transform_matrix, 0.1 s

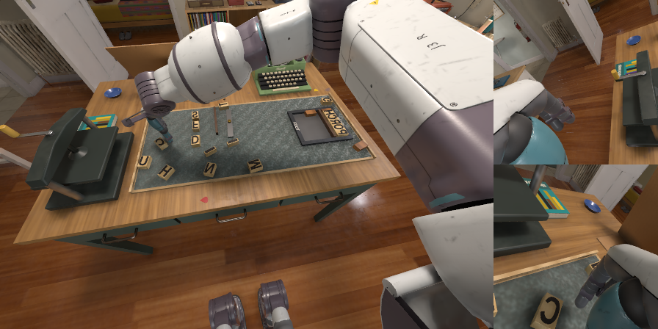R 745 201 76, 0 -2 -100, 87 50 -1, 34, tips 22 21 153, 21 96 155, 8 54 93. L 370 563 395, 0 1 -100, -88 -48 0, 119, tips 22 14 152, 30 -130 154, 6 -130 154. Base. Camera 220 -15 561, 53 -12 -84, -23 -97 0
right matrix: -0.496 0.868 0.000 0.745 0.868 0.496 -0.015 0.201 -0.013 -0.007 -1.000 0.076; gripper: 0.034; thumb: 0.022 0.021 0.153; index: 0.021 0.096 0.155; middle: 0.008 0.054 0.093
left matrix: 0.480 -0.877 0.000 0.370 -0.877 -0.480 0.006 0.563 -0.005 -0.002 -1.000 0.395; gripper: 0.119; thumb: 0.022 0.014 0.152; index: 0.030 -0.130 0.154; middle: 0.006 -0.130 0.154
base: 0.000 0.000 0.000

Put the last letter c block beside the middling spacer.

right matrix: -0.556 0.831 0.003 0.745 0.831 0.556 -0.007 0.224 -0.007 -0.001 -1.000 0.070; thumb: 0.021 0.021 0.153
left matrix: 0.479 -0.878 0.000 0.369 -0.878 -0.479 0.005 0.563 -0.004 -0.002 -1.000 0.395
